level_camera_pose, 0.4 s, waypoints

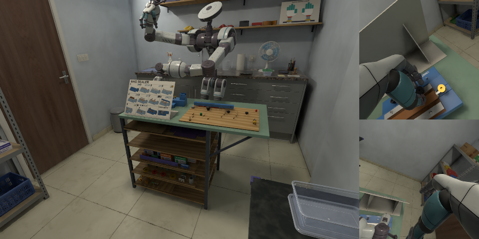R -244 -100 1715, 0 100 0, -63 0 -78, 119, tips 21 -14 152, 30 130 154, 6 130 155. L -239 481 1646, 5 100 9, 38 -10 92, 26, tips 22 -35 154, 34 -81 155, 9 -81 154. Base. Camera 1395, -2 41 91, 100 4 0
R439475679500600500437500422119t500500500i500500500m500500500 L440620661505600509538490592026t500500500i500500500m500500500 B500500500

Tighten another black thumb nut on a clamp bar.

L440620661505600509538490592014t500494500i500506500m500505500
